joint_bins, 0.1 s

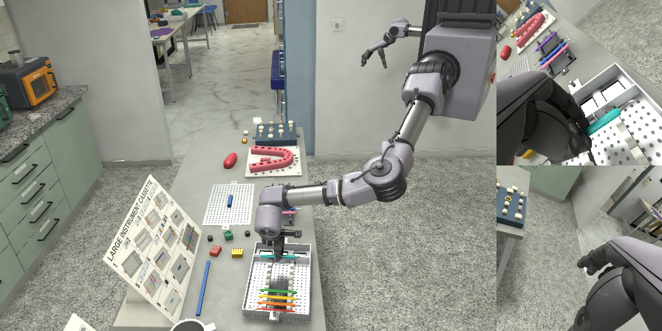R joints 2 81 92 80 -56 2, 488 -630 332, 0 0 -100, 100 0 0, 96, tips 15 -12 123, 26 105 124, 5 106 125, -16 106 122, -40 102 103. L joints -10 63 74 100 -69 -88, 326 595 76, -4 8 -100, -46 88 9, 6, tips 15 -37 124, 21 -57 125, 5 -57 126, -12 -43 55, -28 -40 51. Torso joints 786. Base. Camera -191 1368 946, 53 -68 -50, -81 -58 -8

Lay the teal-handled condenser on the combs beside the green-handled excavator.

128 128 128 128 128 128 255 128 128 128 128 128 128 128 128 128 128 128 128 128 128 128 137 126 107 127 118 112 0 128 128 128 128 128 128 128 128 128 128 128 128 128 128 128 128 128 128 128
